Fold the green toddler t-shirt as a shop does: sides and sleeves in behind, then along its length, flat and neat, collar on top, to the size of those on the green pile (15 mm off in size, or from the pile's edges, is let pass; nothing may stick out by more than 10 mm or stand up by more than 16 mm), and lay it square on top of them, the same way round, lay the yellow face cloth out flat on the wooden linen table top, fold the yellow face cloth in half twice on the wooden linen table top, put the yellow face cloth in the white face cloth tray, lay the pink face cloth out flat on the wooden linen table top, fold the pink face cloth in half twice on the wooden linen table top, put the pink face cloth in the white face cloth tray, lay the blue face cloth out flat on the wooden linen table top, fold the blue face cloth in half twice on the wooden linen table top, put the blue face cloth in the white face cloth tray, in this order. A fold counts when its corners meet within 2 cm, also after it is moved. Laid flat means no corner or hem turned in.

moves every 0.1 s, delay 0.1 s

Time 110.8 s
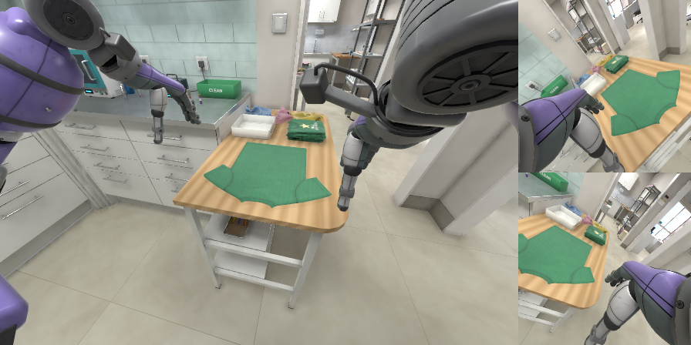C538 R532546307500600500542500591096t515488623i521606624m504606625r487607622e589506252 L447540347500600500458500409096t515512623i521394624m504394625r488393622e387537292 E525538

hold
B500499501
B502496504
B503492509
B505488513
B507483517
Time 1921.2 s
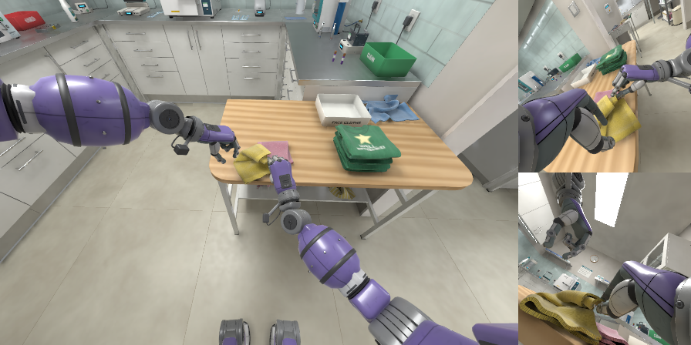C551 R504610352477538590491407536000t515538625i516553626m506545563r490543556e559602240 L470600347509599506414510450014t515473625i515433625m506456574r490460566e397522287 E500552

R500489509500494500500
R500489510500494500500
R500489511500494500500
R500490512500493500500
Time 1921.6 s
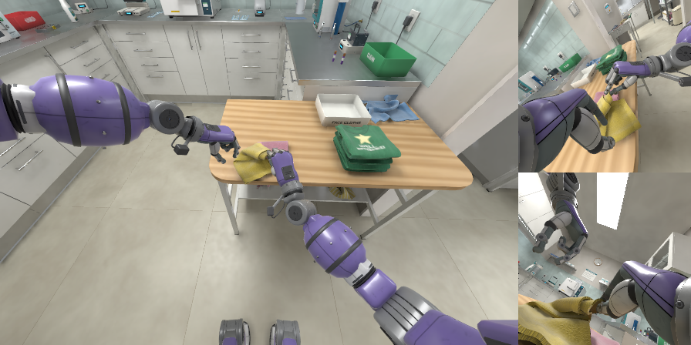C551 R503605356470538588488407536000t515538625i516553626m506545563r490543556e563600245 L470600347509599506414510450014t515473625i515433625m506456574r490460566e397522287 E500552

R499491512500493500500 L500501500
R499491513500492500500 L500501498501498498500
R498492513500492500500 L500502497503495497500t500501500i500498500
R499493514500493500500 L500503496504493496500
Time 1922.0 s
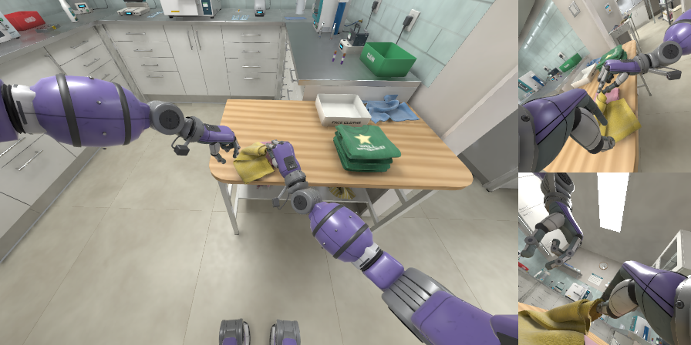C551 R502601360462538584484407534000t515538625i516553626m506545563r490543556e568595253 L470600346510599506414512450014t515473625i515433625m506456574r490460566e396522287 E500552

R499493514500493500500 L501503496504494495500t500503500i500497500e499489498
R499495512500494500500 L501503495503494495500e498495498
R500496511500495500500 L503503494503495495500e489513492
R498497510500495500500 L504502494503495495500t500502500i499498500e481533485
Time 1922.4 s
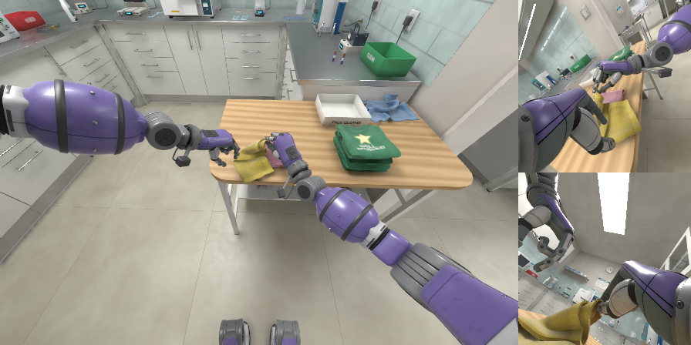C551 R502599366453537580481407532000t515538625i516553626m506545563r490543556e573588264 L471601345516598513421520442018t515476625i516430625m506456574r490460566e395520285 E500552

R498497512500494500500 L502504494504493494500
R498495514500493500500 L501503496506491494500t500503500i500497500
R499497514500493500500 L502505495506490493500i500498500
R499498514499493500500 L503504495507489492500t500503500i500497500
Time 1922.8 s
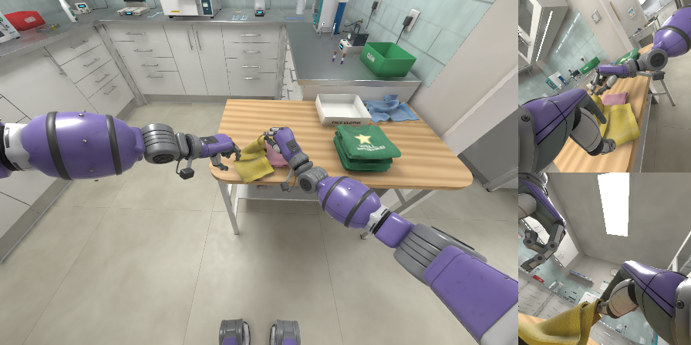C551 R501597371446537576478407530000t515538625i516553626m506545563r490543556e574581272 L472603343522595521429530436021t515478625i515428625m506456574r490460566e387540276 E500552

R498499512499493499500 L504504495508490492500
R498499512499494499500 L504504496508490492500t500503500i500498500
R498500511499494499500 L505504496509491492500
R498499511499494499500 L506505496511491493500t500502500i500498500
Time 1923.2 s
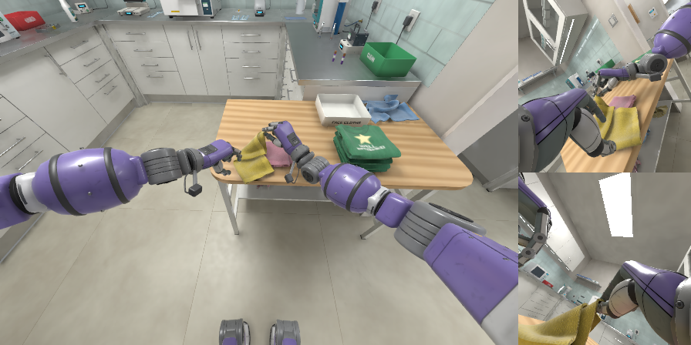C551 R500597376441538571475408529000t515538625i516553626m506545563r490543556e573576278 L474604341527591532441542431025t515480625i515425625m506456574r490460566e386553269 E500552

R499499510499494499500 L507505495511492493500
R499500509499495499500 L507505495511493494500t500502500i500498500
R498500507499496499500 L508505496511493494500
R498499506499496500500 L508504496510493494500t500502500i500498500
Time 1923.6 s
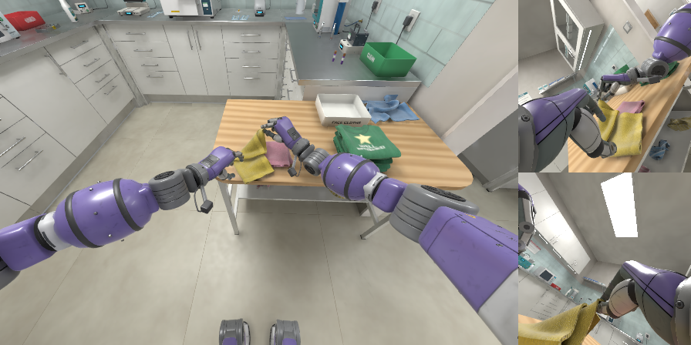C551 R499597380435540565472408528000t515538625i516553626m506545563r490543556e569570285 L477605340532581550455559433028t515483625i515423625m506456574r490460566e390573256 E500552

R499499506499496500500 L507504496509493494500i500499500
R499499505500497499500 L507503497509493495500t501502500i500499500e520530476
L507503498508494495500i500499500
R500500501 L507503498507495496500
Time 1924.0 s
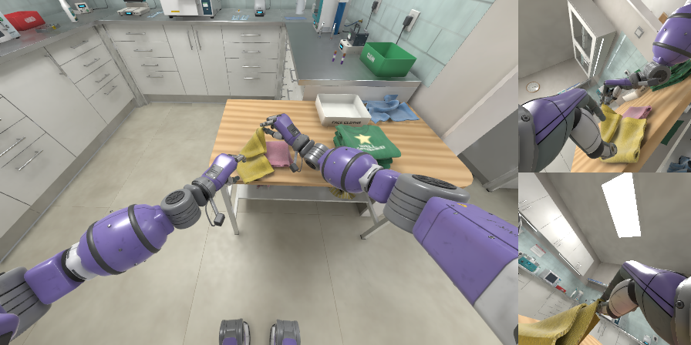C551 R499597382432541561470409528000t515538625i516553626m506545563r490543556e567568288 L479606339532572561465569436031t515484625i515422625m506456574r490460566e396582249 E500552

L506503497506496497500t500501500i500499500
L504502498505496497500
hold
hold
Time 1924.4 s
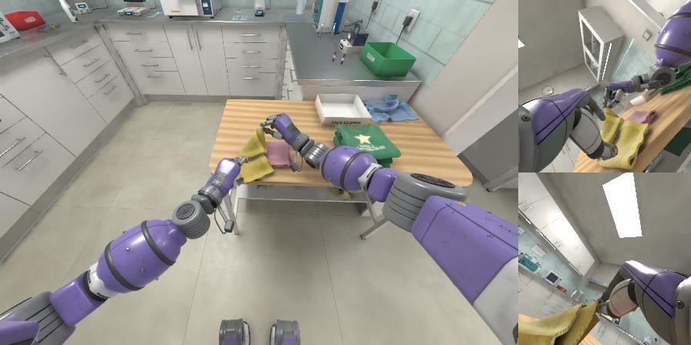C551 R499597382433541561469409527000t515538625i516553626m506545563r490543556e567568288 L481607339532565569473576441032t515486625i515421625m506456574r490460566e404591241 E500552

L500500500
hold
L501501502501499500500t500496500i500504500
L504504510503496500500m500501499
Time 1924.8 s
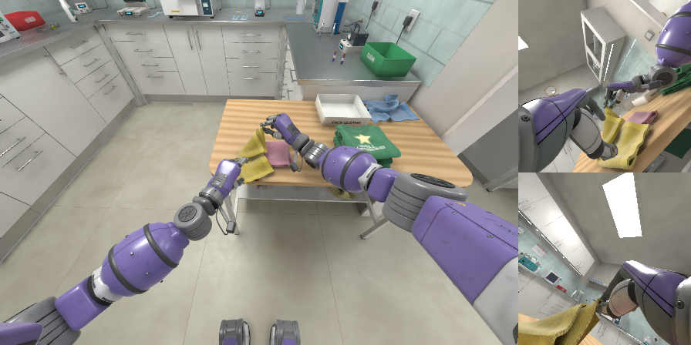C551 R499597382433541561469409527000t515538625i516553626m506545563r490543556e567568288 L482607339531564570474577441032t515485625i515422625m506456574r490460566e405592240 E500552

L507507517505493499500t500499500i500501500m500501500
L509508520506492498500t500496500i500504500
L509508520506492498500t500491500i500505500e543518496
L508508521506492499500t500493500
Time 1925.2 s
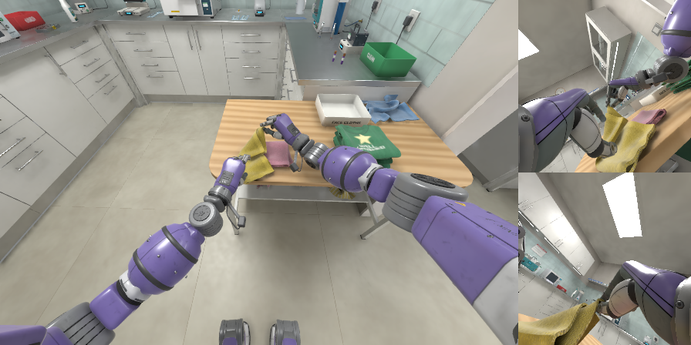C551 R499597382433541561469409527000t515538625i516553626m506545563r490543556e567568288 L484610346526559576481581444025t515481625i515426625m506457574r490460566e416598238 E500552

L507507521505492499500t500495500i500505500
L506506517t500496500i500505500
L505505515t500499500i500501500
L504505515t500494499i501505499m500500499r500500499
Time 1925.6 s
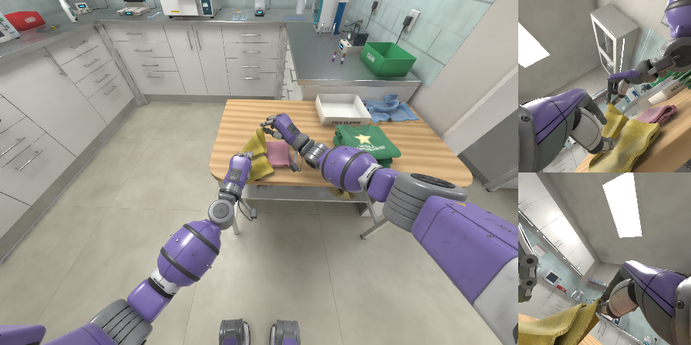C551 R499597382433541561469409527000t515538625i516553626m506545563r490543556e567568288 L486612354520554581486584447015t515474625i515432625m506457574r490460566e430602239 E500552

L504504515t500499500i500501500m500499500r499500500
L504504515t500495499i500504499m500500499r500500499
L504504514t499502500i499500500m500500501r500500501
L503503512t499501500
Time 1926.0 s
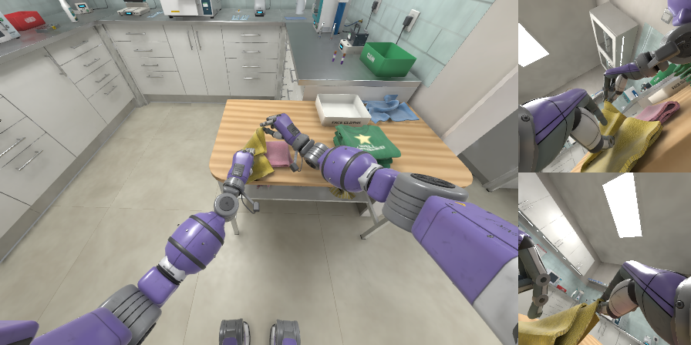C551 R499597382433541561469409527000t515538625i516553626m506545563r490543556e567568288 L488614360520555581486584447010t516471624i516434625m507457574r490460565e433601245 E500552

L502501510
L501500509t500501500
L502500508
L502500508
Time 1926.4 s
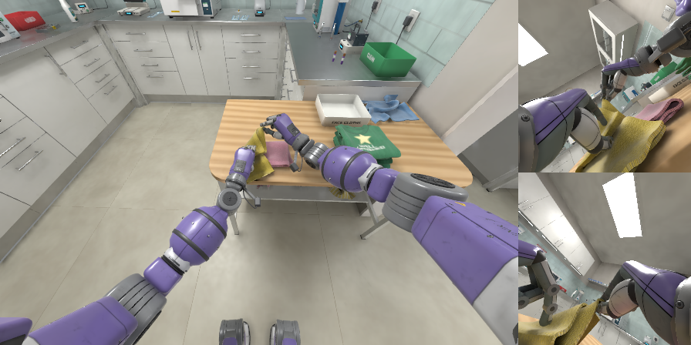C551 R499597382433541561469409527000t515538625i516553626m506545563r490543556e567568288 L489615364520554581486584447013t515473624i515434625m507457575r490460566e435600251 E500552

L502500509
L502501509
L502500508t500498500i500502500
L502499505t501496499m500500499r500500499
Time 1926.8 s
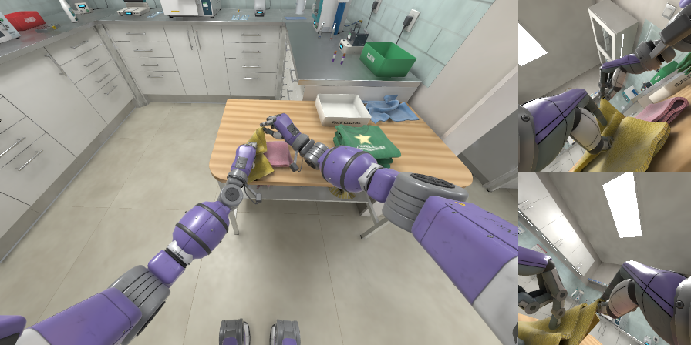C551 R499597382433541561469409527000t515538625i516553626m506545563r490543556e567568288 L490615367520554581486584447013t515473624i515434625m507457575r490460566e436599253 E500552

L501499503t501491498i501507498m500500497r500500497
L500499502t501490498i501509498
Lm500500497r500500497
Lm500500497r500500497
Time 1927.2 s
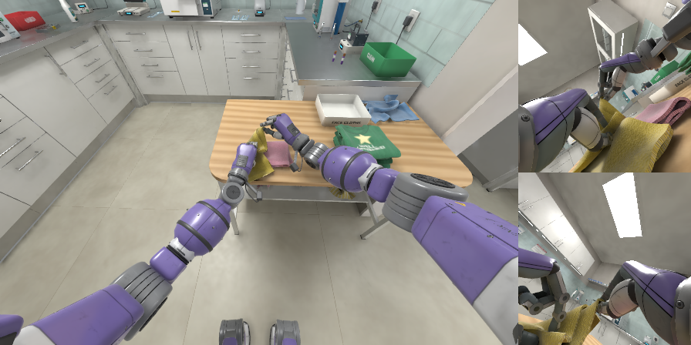C551 R499597382433541561469409527000t515538625i516553626m506545563r490543556e567568288 L490615369520555581486584447000t516464623i516441623m507457572r490460564e436599255 E500552

Lt500496499i500503499m500500497r500500497
L500500499i500503499m500500497r500500497
L500501498t500496499i500504499m500500497r500499497
Lm500500497
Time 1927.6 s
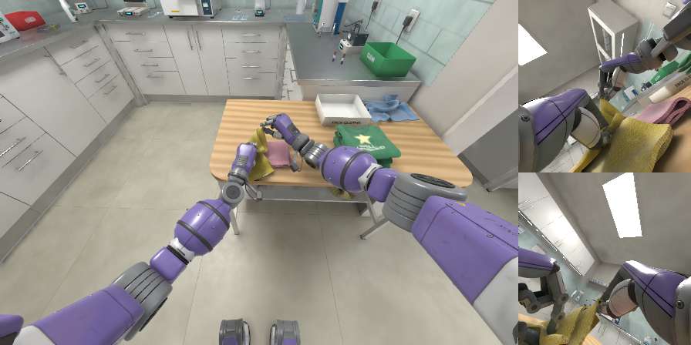C551 R499597382433541561469409527000t515538625i516553626m506545563r490543556e567568288 L490615368520555581486584447000t516462622i516442623m507457568r490460560e436599255 E500552

L499502499m500500497r500499497
Lt500496499m500500497r500499498
L499501499m500499498r500499498
L500501499r500499499
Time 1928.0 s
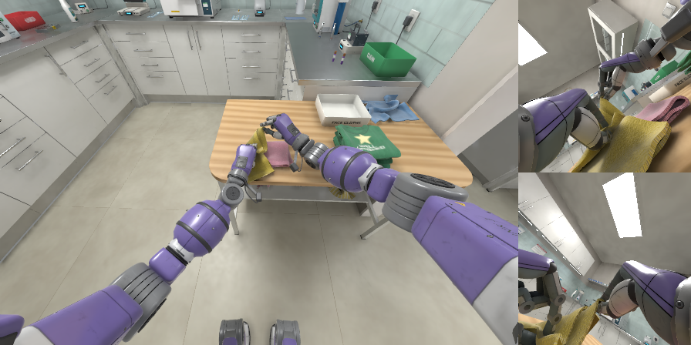C551 R499597382433541561469409527000t515538625i516553626m506545563r490543556e567568288 L490615368520555581486584447000t516462623i516443624m507457564r490458557e436599255 E500552

Lt500495499m500499499r500499499
L500501499i500505499
Li501505499
hold
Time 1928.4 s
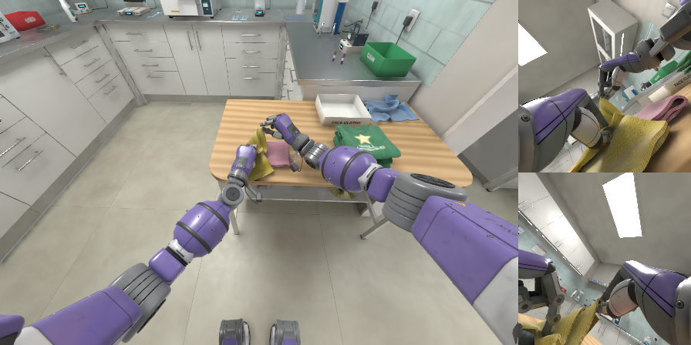C551 R499597382433541561469409527000t515538625i516553626m506545563r490543556e567568288 L490615368520555581486584447000t516462623i516443624m507455563r490457556e436599254 E500552

Lt500494498i501506498
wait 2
R500499500 L500498500500501500500
R501499499500501501500 L500497500
R501498498500502501500 L500496500500502500500
R501498498 L501496499500503500500
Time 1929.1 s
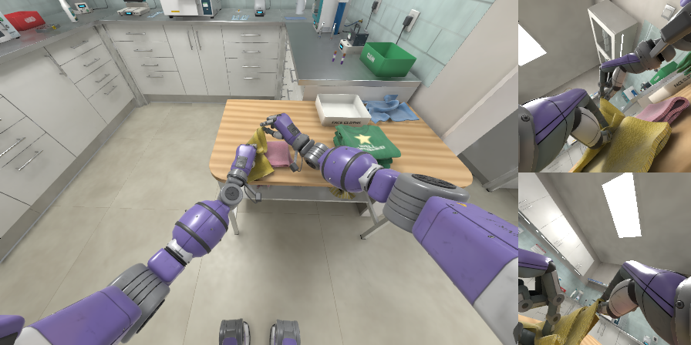C551 R499597382433541562470409528000t515538625i516553626m506545563r490543556e567568288 L490615368521555581486584447000t516462623i516443624m507455563r490457556e435599254 E500552

R501497498501502500500 L500494499501503500500
R501499497501502500500 L500494499500503500500
R501499496500503501500 L500495499500504500500
R502498496500503501500 L500495498500504499500
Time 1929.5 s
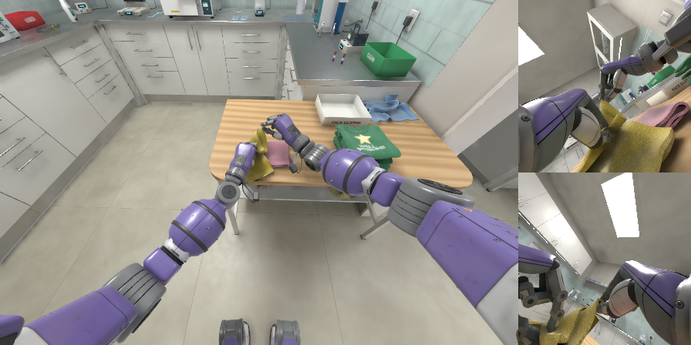C551 R499596381435540564471408528000t515538625i516553626m506545563r490543556e569569286 L490613367525554580483584448000t516462623i516443624m507455563r490457556e434599254 E500552

R502499496 L500495497500504499500
R502499495501502500500 L500495497500504500500
R502499495501503501500 L500496497500504500500
R502500494500504501500 L500496496500504500500
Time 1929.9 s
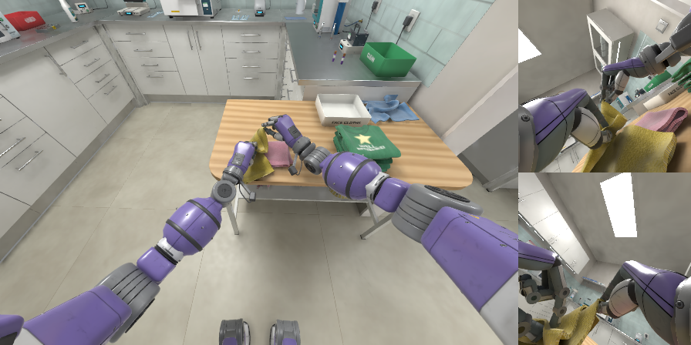C551 R500595379437539567473408528000t515538625i516553626m506545563r490543556e572571283 L490611366530554579481584449000t516462623i516443624m507455563r490457556e431598254 E500552

R502501494500504501500 L500497495500504500500
R503501492500505500500 L500498495500505500500
R503502491501505500500e506509488 L501497493500505500500
R503502490501505500500 L500497492500505500500
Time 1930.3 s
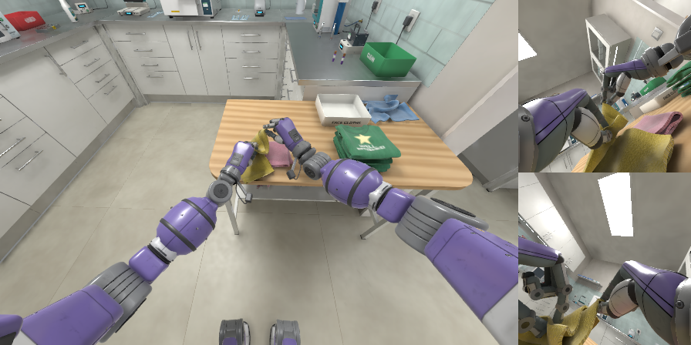C551 R501595376441539571476408530000t515538625i516553626m506545563r490543556e574575279 L491610364535554577478584451000t516462623i516443624m507455563r490457556e427597254 E500552

R503503489501505501500 L500498490500504500500
R504504488500506501500 L499498490500505500500
R504504488500506500500 L500499489500505500500
R503504488501506500500 L499499490500505500500
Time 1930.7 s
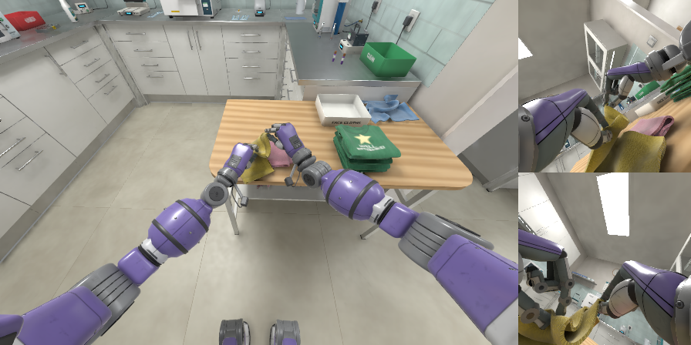C551 R503597372446538575479407531000t515538625i516553626m506545563r490543556e576580273 L491609360539554574474584452000t516462623i516443624m507455563r490457556e422596254 E500552

R502504489501505501500 L499499489500505500500
R501504489500505501500 L498500490500505500500
R501504489500506500500 L496500491500505500500
R501504489500506500500 L496501491500505500500
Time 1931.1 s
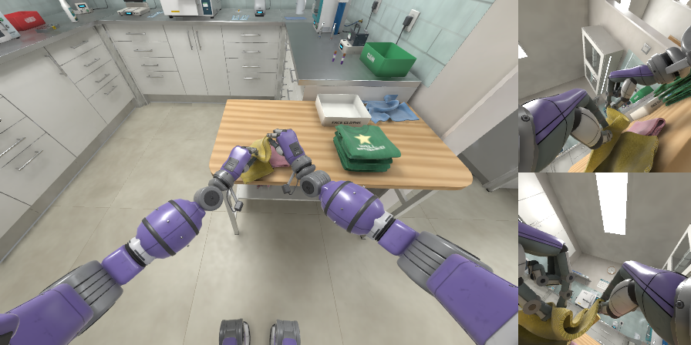C551 R504598368452537579482407532000t515538625i516553626m506545563r490543556e575586265 L490609356544554571471584454000t516461623i516443624m507455563r490457556e415593254 E500552

R500505490500505500500 L495502491500505500500
R500505490500505500500 L495503491500505500500
R500506490500505500500 L494503492500505500500
R500507490500505500500 L494503493500505500500
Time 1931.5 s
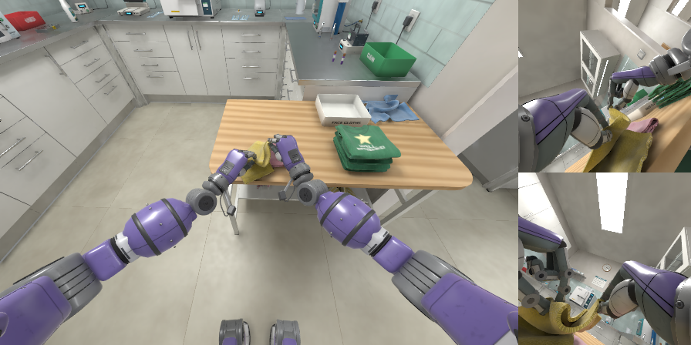C551 R504600363458538583484407534000t515538625i516553626m506545563r490543556e573591258 L488609352549554568468584456000t516461623i516443624m507455563r490457556e408588257 E500552

R500507491501505500500 L494503493500505500500
R499507491500505500500e492508488 L494503494500505500500
R499507491500505500500 L494503495500506500500
R500507492500505500500 L494504496500506500500
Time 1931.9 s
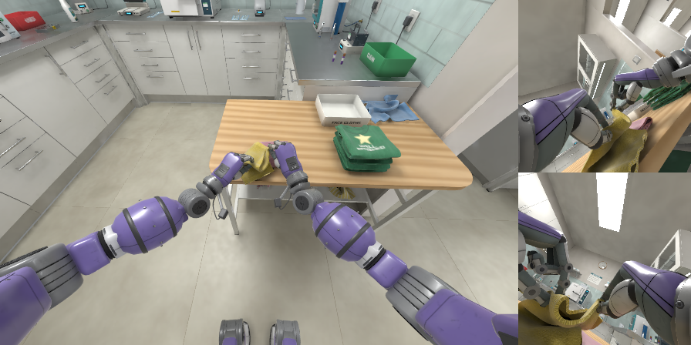C551 R505603360464537586486407535000t515538625i516553626m506545563r490543556e569595252 L486611349554554565465584459000t516461623i516443624m507455563r490457556e402582259 E500552

R499508492500505500500 L494504496500505500500
R499508492500504500500 L493504496500505500500
R498508492500504500500 L495504496500505500500e493485512
R499509493500504500500 L495504497500505500500e494478519
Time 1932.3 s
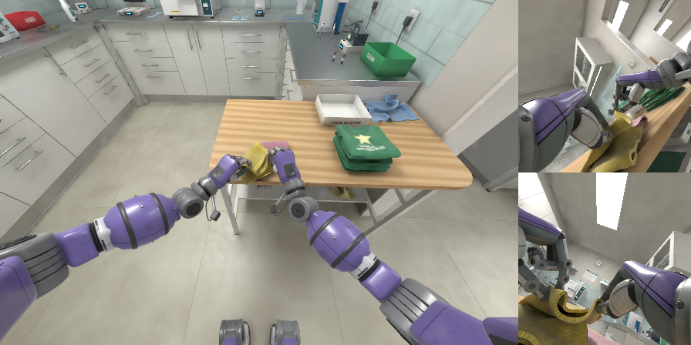C551 R505606357470537588488407535000t515538625i516553626m506545563r490543556e566598247 L484612347559554561462584462000t516461623i516443624m507455563r490457556e398577263 E500552

R499508494500504500500 L497504498499505500500e496473525
R499507494500504500500 L496504499499505500500e499468530
R499507495500503500500 L500505497499506500500e507464537
R500506496500502500500 L497504498499505501500e513458541
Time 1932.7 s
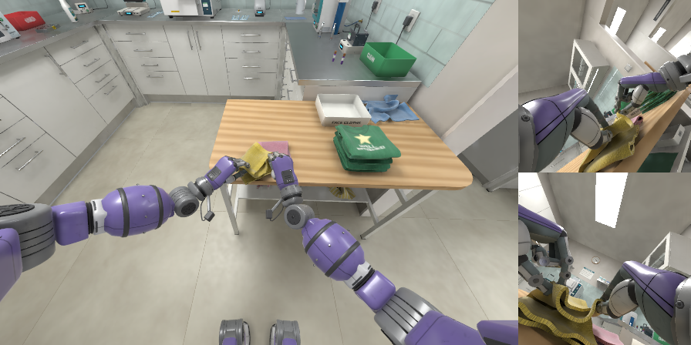C551 R504609354475537589490407536000t515538625i516553626m506545563r490543556e562600244 L482614346563554556460584464000t516461623i516443624m507455563r490457556e397567272 E500552

R500507496500502500500 L495503500e518461538
R499507496500502500500 L493503501500501502500e518468530
R498505496500502500500 L496502500500501502500e514480519
R499505496500502500500 L498502500e508490509
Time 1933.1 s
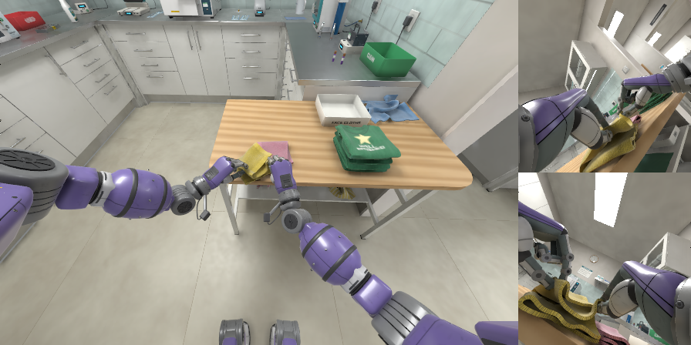C551 R504612352477537590491407536000t515538625i516553626m506545563r490543556e561601242 L481615346564555554458584465000t516461623i516443624m507455563r490457556e403552286 E500552

R500504497500502500500 Le504496504
R500505498500502500500
R500505498 L500501499
R500503498500501500500
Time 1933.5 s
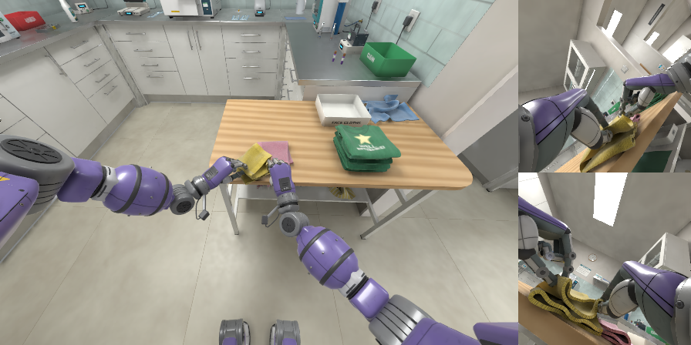C551 R504614351480537591492407536000t515538625i516553626m506545563r490543556e559602241 L481615346564555553457583465000t516461623i516443624m507455563r490457556e405549289 E500552

R499502499500501500500
hold
R500500500
hold
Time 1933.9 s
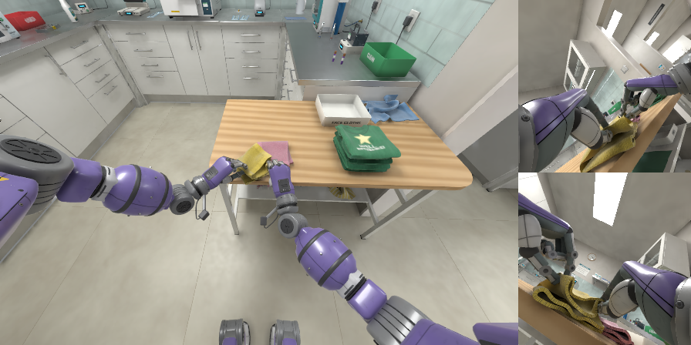C551 R504614351481537591493407537000t515538625i516553626m506545563r490543556e558602240 L481615346564555553457583465000t516461623i516443624m507455563r490457556e405549289 E500552

hold
L499500500500500501500
L498501499499499501500e495501496
L497501499499498501500e493503494
R501500499 L498502498499498501500e493504494
L498501498499498501500e493503494
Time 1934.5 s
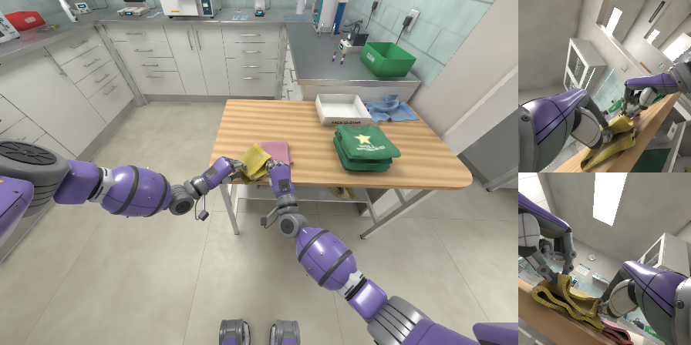C551 R504615351480537591493407536000t515538625i516553626m506545563r490543556e559602240 L480615346562557554457582464000t516461623i516443624m507455563r490457556e403550287 E500552

L498501498499498501500e493503494
R500500500 L498500499499498501500e493503494
R500501500 L498501499499498501500e494504494
R500501499 L497502499499498501500e494504493
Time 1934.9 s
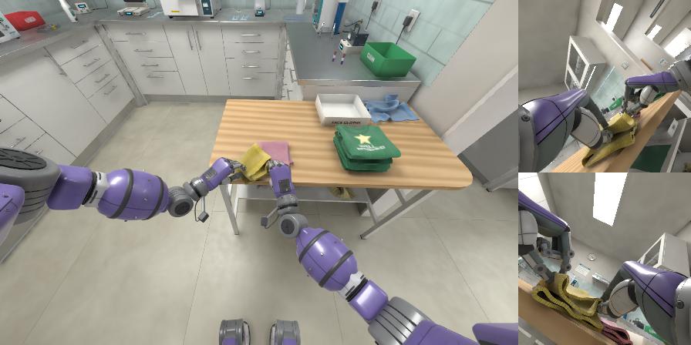C551 R504614350480537591493407537000t515538625i516553626m506545563r490543556e559602240 L479616345560558555456581461000t516461623i516443624m507455563r490457556e401551286 E500552

R500502499 L498502499499498501500e495504494
R500503499 L498503498499497501500e495505494
R501502500 L498503498499497501500e495505494
R501501499500500499500 L498503499499497501500e496504495
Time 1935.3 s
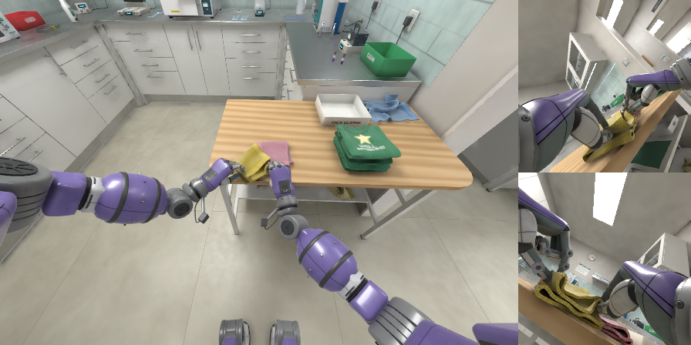C551 R504615350481537591493407537000t515538625i516553626m506545563r490543556e559602240 L478617345558560556456580459000t516461623i516443624m507455563r490457556e399552283 E500552

R500502499 L497503500499498501500
L498502499
hold
R500500500
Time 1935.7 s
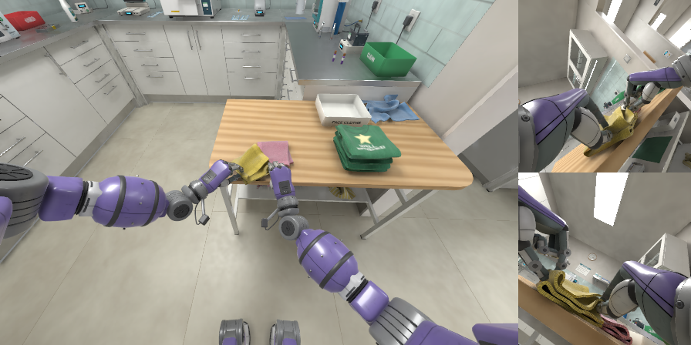C551 R504616350481537591492407537000t515538625i516553626m506545563r490543556e559602240 L477618344555561557457579456000t516461623i516443624m507455563r490457556e397553282 E500552

hold
Rt501515495i503484494 Lt500493498i501507498
Rt503526489i505474488m500500501r500499502 Lt501484494i503516494m499500501r500500501
R500501500t505537481i508463479 L501499501t502478490i504522490
Rt505539479i508461476r500500501 L501498501t501482492i503518492
Rt505539479r500500499 L501497501t501485494i502514494m500500499
R500501500m500500499 L501498501t501489496i502511496m500500501r500501501
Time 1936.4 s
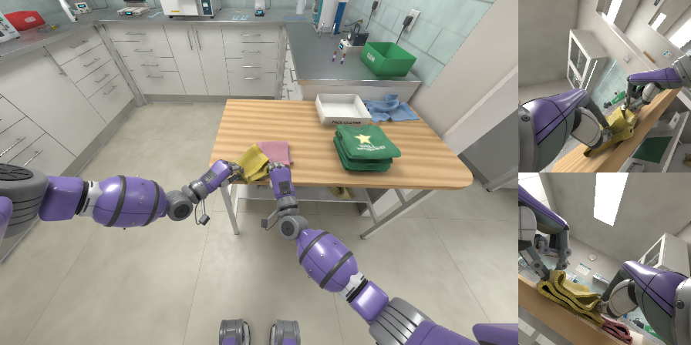C551 R504616350481537591492407537000t515538625i517552626m506545564r490543557e559602240 L477617344555561557457579457000t516461623i516444624m506455564r490457556e397553282 E500552

L501498501t500498499i501503499m500502504r500501505
Lt499508501i499494501m500501507r500502508
L500498500t499507501i499495501r500502507
R500501500 L499498499t499512501i498489501r500501505
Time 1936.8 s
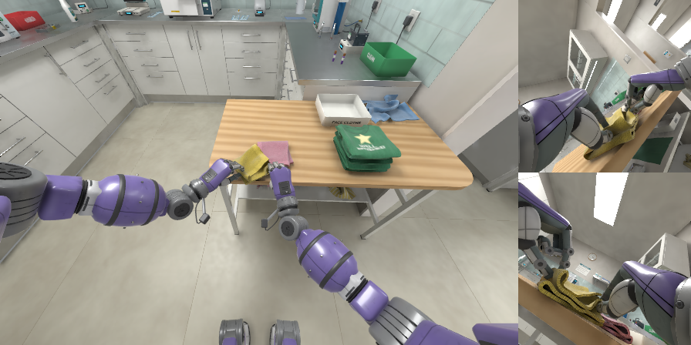C551 R504616350481537591492407537000t515539625i517552626m506545563r490543556e559602240 L478616345555561557457579457000t516463623i517442624m506457567r490459561e397553282 E500552

L497497498t499504501i499497501m500500502
R500501500 L496498497t499507500i499494500m500500502
R500501500 L496498496t500501500i500499500m500500502
L495497495t500504500i500496500m500500502e493500492
